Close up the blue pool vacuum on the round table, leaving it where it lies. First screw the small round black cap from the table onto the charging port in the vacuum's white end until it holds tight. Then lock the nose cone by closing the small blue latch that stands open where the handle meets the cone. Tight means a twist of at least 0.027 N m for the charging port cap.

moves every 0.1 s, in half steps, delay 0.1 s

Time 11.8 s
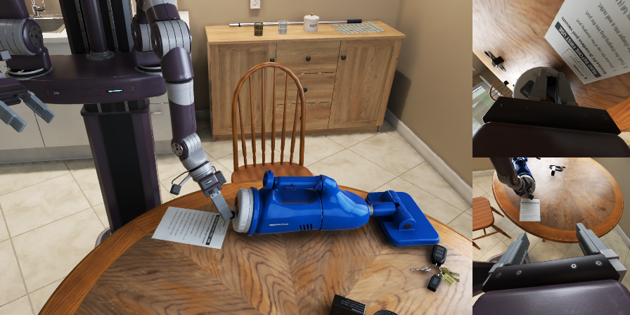C533 R383605449575560471484473405094e341505490 L495678448548580464482549586021e461564483

L504500503528506501500
L504498503530508501500
L502498502530508501500
L502498500530506501500
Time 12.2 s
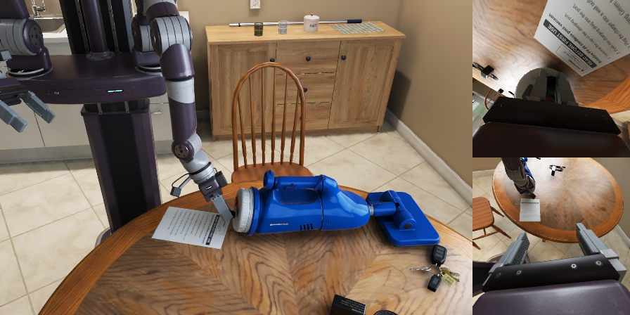C533 R383605449575560471484473405094e341505490 L495678449545587481486528595021e462560476

L500498500530506501500
L500498500528508501500
L500498500524506502500
L498498500518504501510
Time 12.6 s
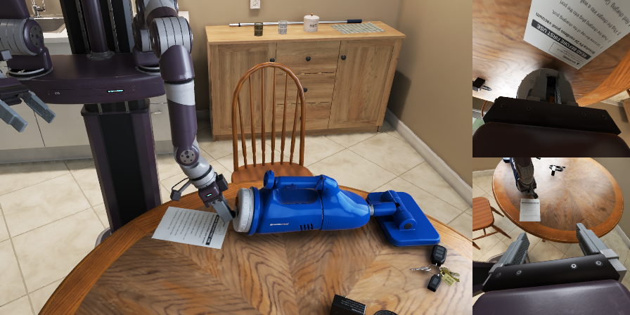C533 R383605449574560471484473405094e341505490 L495678449543590499490506599021e463559468

L498498500508504499508
L498498500502502500509
L492496501496496497500
L486494501493486495500
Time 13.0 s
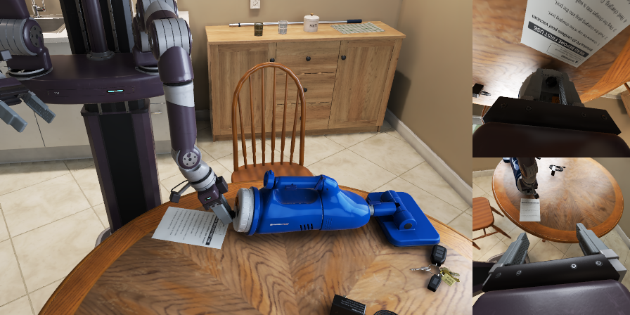C533 R383605449575560471484473405094e341505490 L494678449543590504490501600041e463559465

L486494499480462486500
L490496498468440476500
L496496501458430464500
L498494502453432457500
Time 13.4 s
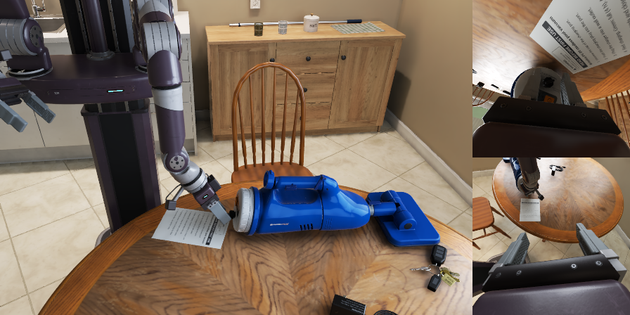C533 R383605449575560471484473405094e341505490 L493677449554584504462520590041e458560464

L500496502450438452500
L500496502446442449500
L502496502443448447500
L502496502441454446500
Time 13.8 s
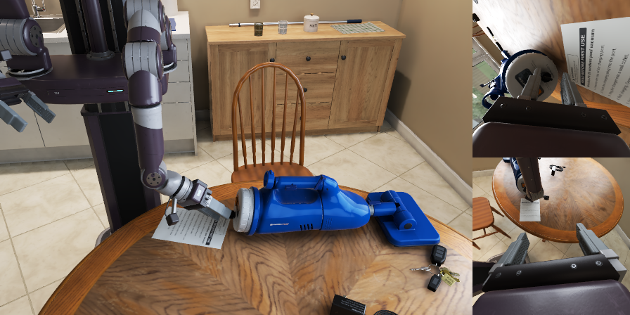C533 R383605449574560471484473405094e341505491 L493676449580559507445570545041e444575464

L503498505434460447500
L505498505430466451497
L508498503425470456500
L508498503420472461496
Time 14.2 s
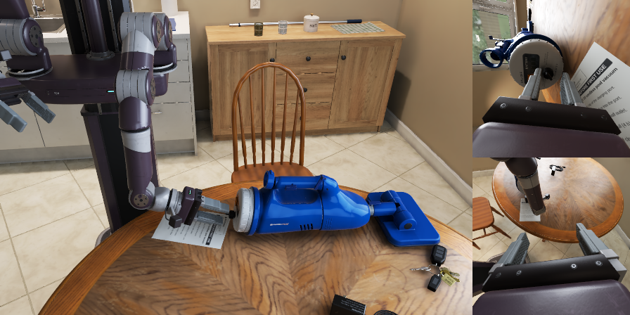C533 R383605449574560471484473405094e341505491 L494676449594534508466594496038e439589465

L509498504418478471500
L511500504418480481500
L514500503433486490500
L512502502454492494500
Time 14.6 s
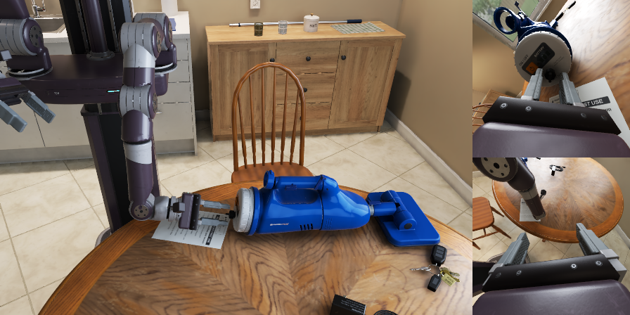C533 R383605449575560471484473405094e341505490 L496676449597521509490576436035e439600470

L508500501476496498500
hold
hold
hold
L501498504500500500497
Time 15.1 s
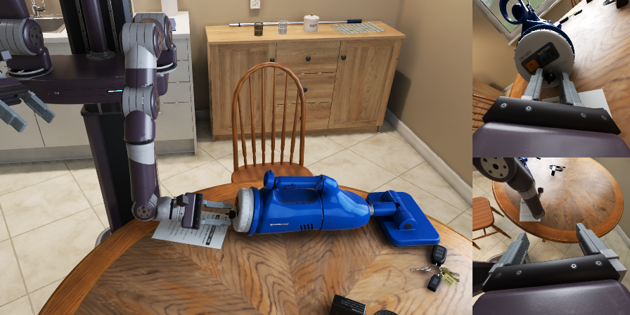C533 R383605449575560471484473405094e341505490 L497676449598520508492569428035e440601470

L505498505500500500483
hold
hold
hold
L504500501508502501495
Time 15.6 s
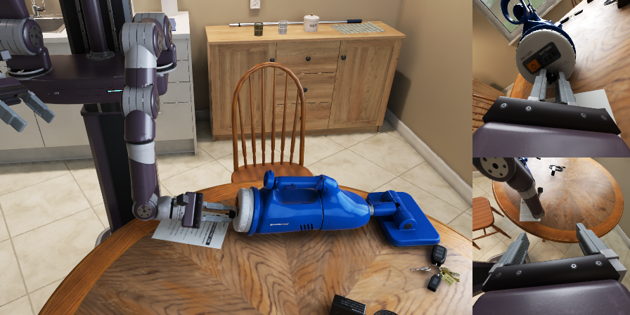C533 R383605449575560471484473405094e341505490 L498676450598520509492569428022e440601470

L504500501542510504500
L504500501580518507500
L504500501600522510500
L504500501604522511500
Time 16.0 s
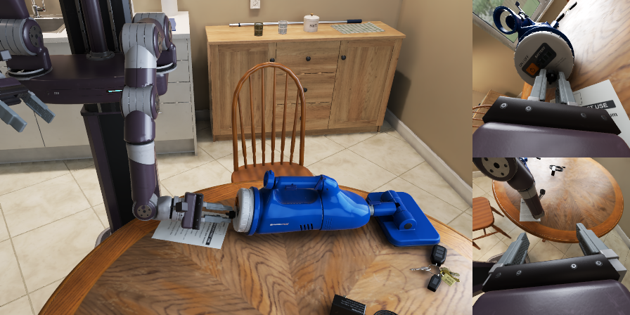C533 R383605449575560471484473405094e341505490 L498676450598520508485591461022e440600468

L504500501606522509500
L504500501604522509500
L504500501606522509500
L504500501598520510511
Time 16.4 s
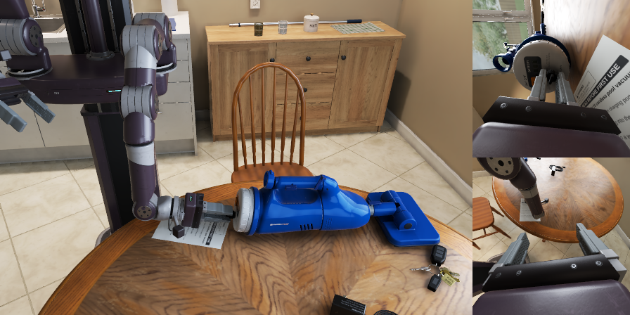C533 R383605449575560471484473405094e341505490 L498676450598520509479594528022e440599466

L504502501564514508500
hold
L499498504
L497496504492498499500
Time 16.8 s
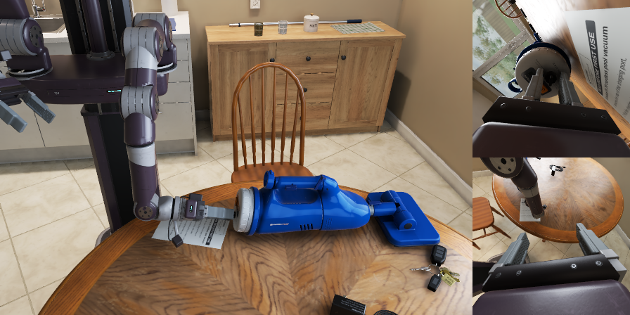C533 R383605449575560471484473405094e341505490 L498676450598521508480569569033e440598465

L500498502458490496500
L500498500420482493500
L500498502400480492500
L500498502396478491500
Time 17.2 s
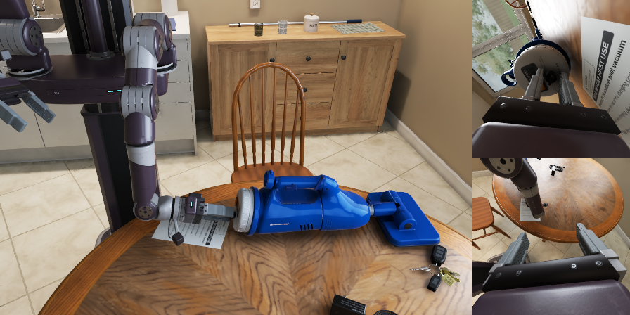C533 R383605449575560471484473405094e341505490 L498676450597520509478591535033e440599466

L500498502396478491500
L500498502396478491500
L500500502398478491500
L500500502402480492500
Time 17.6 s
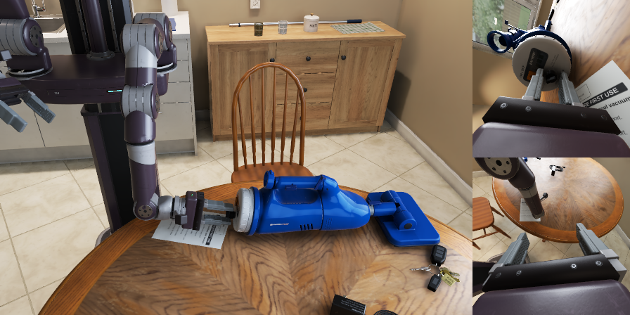C533 R383605449575560471484473405094e341505490 L498676450597521508485590459033e440600469

L500498502440488495500
L500498502478494498500
L500498502
L500498502500500498485
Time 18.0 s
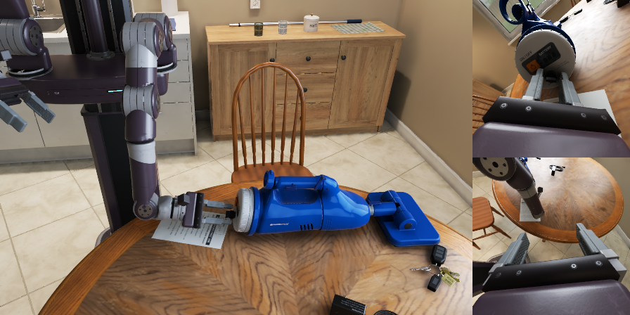C533 R383605449575560471484473405094e341505490 L498676450597521509492569428033e440600470

hold
hold
hold
L500498502508502501495
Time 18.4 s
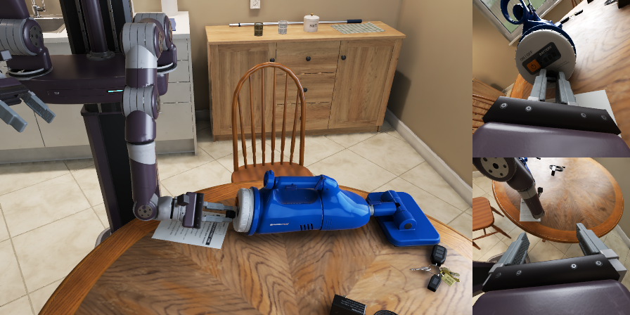C533 R383605449575560471484473405094e341505490 L498676450598520509492569428022e440601470

L500498502542510504500
L500498502580516507500
L500500502600520508500
L500500502604522511500
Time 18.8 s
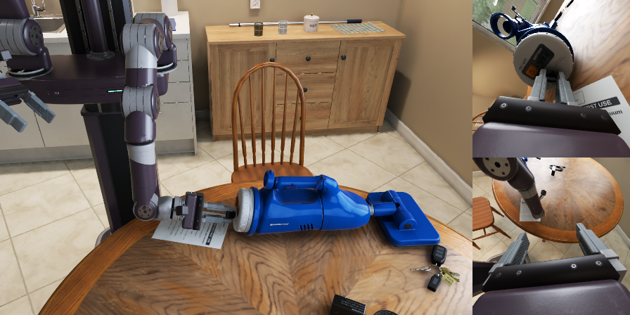C533 R383605449575560471484473405094e341505490 L498676450598520509485591461022e440600469

L500500500604522511500
L500500502602522509500
L500500502604522509500
L500500502596520509511
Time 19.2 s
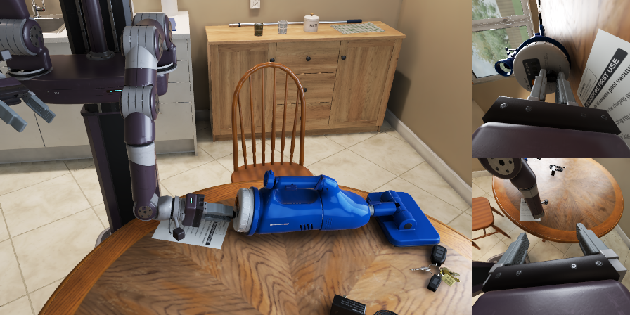C533 R383605449575560471484473405094e341505490 L498676450598519508479590538022e440599466

L500500502562512507500
L500498500516504503500
L500498500460492497500
L500498502418482493500
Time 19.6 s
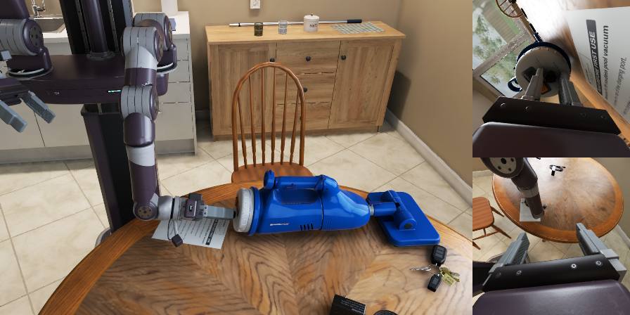C533 R383605449575560471484473405094e341505490 L498676450598520508479577560033e440599465

L500498502398478491500
L500498502396478491500
L500498502396478491500
L500498502396478491500
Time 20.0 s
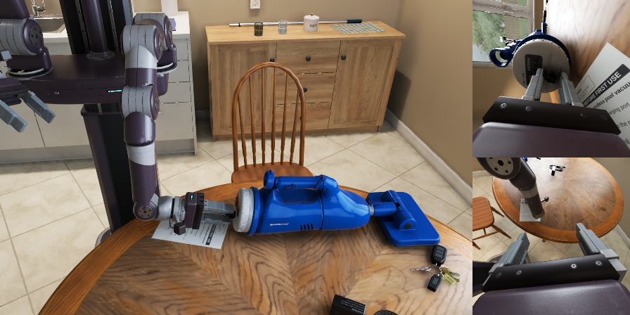C533 R383605449575560471484473405094e341505490 L498676450598520509481597487033e440599467

L500498502396478491500
L500498502404480493500
L500498502438488495500
hold
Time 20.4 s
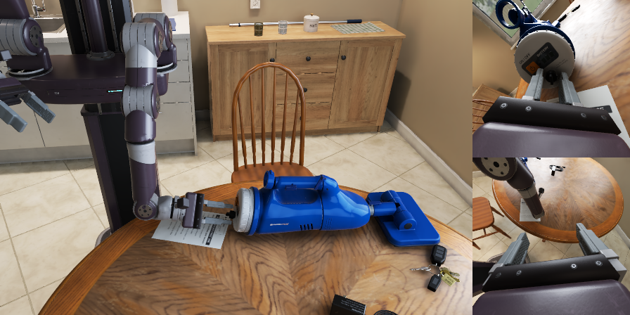C533 R383605449575560471484473405094e341505490 L498676450598521508491570429033e440600470

hold
L500500500500500500482
hold
hold
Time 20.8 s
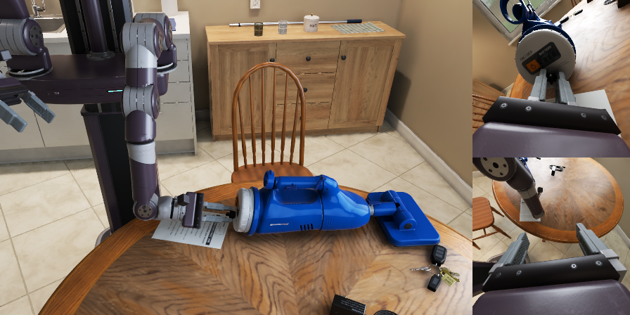C533 R383605449575560471484473405094e341505490 L498676450598520508492569428021e440600470

hold
L500498502508502501492
L500498502544508504500
L500498502580516507500
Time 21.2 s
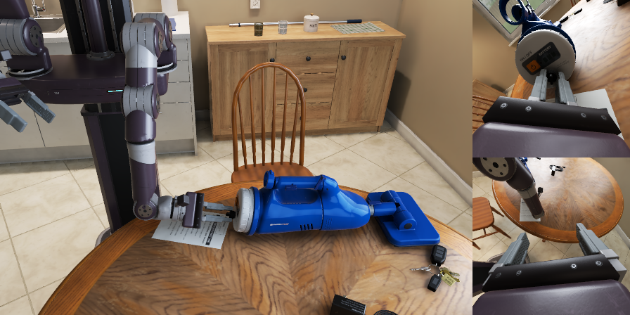C533 R383605449575560471484473405094e341505490 L498676450598520508490573433021e440600470

L500498500598522508500
L500500500604522509500
L500500500604522509500
L500500500604522511500
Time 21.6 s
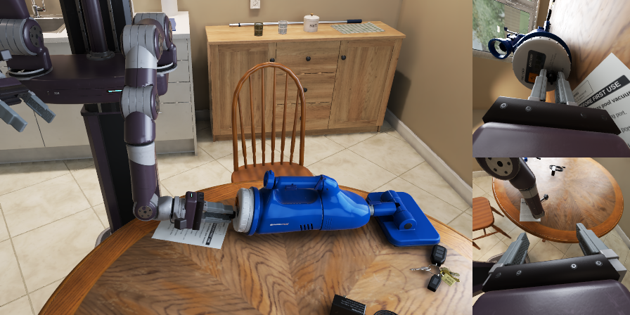C533 R383605449575560471484473405094e341505490 L498676450598520509480597509021e440600467

L500500500604522511500
L500500502598522510512
L500500502560514507500
L500500502
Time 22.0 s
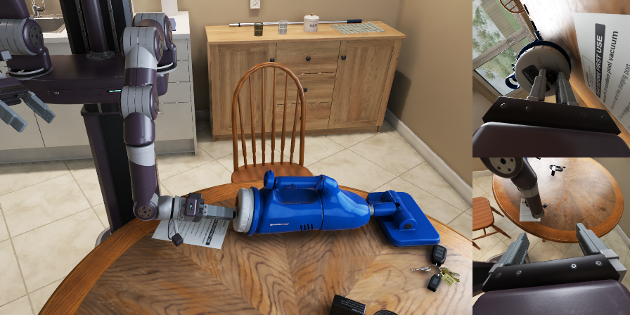C533 R383605449575560471484473405094e341505490 L498676450598520508480572566033e440599465

L500498500504500501500
hold
hold
L484490501498500500503
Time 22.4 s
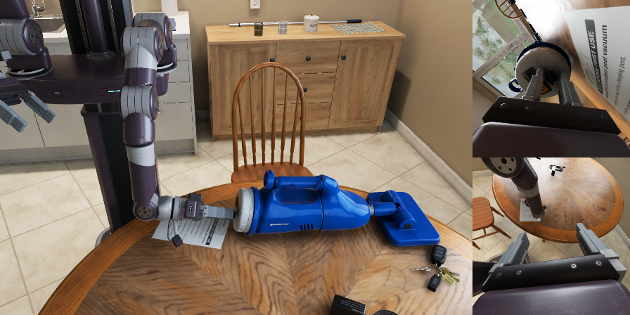C533 R383605449575560471484473405094e341505490 L498676450598520508480569570033e440598465

L467478500496498501500
L462448499487494506500
L466420496476488510500
L488408498471484513500
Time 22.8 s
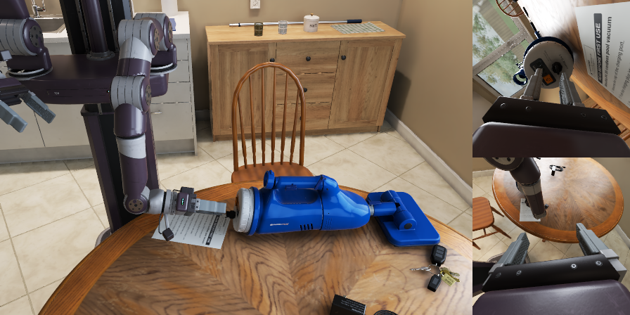C533 R383605449575560471484473405094e341505490 L492669449597524509476573564036e436592463

L513408498469482513489
L537412499469480513500
L551418497469478513476
L564426495470478511500
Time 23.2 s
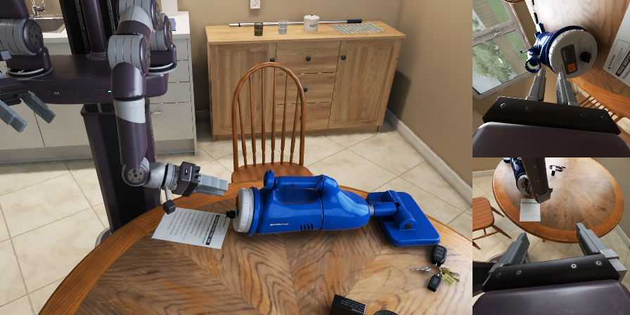C533 R383605449575560471484473405094e341505490 L497648448592537515460582540012e442562464

L574434495470478511488
L582444495472476509500
L592450495472476509500
L598462496474478509500
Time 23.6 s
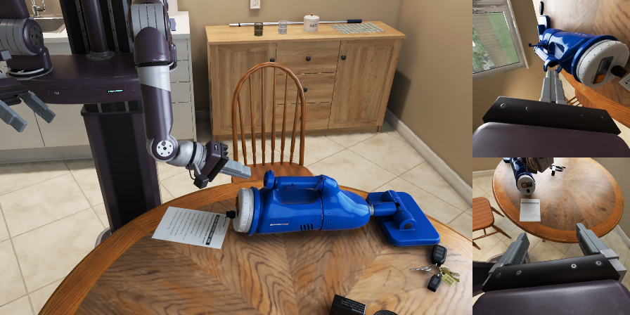C533 R383605449575560471484473405094e341505490 L512638446586547520450585517000e452551467

L603472494476478510500
L603484494476478508500
L605494495477478506500
L594504497481482505500
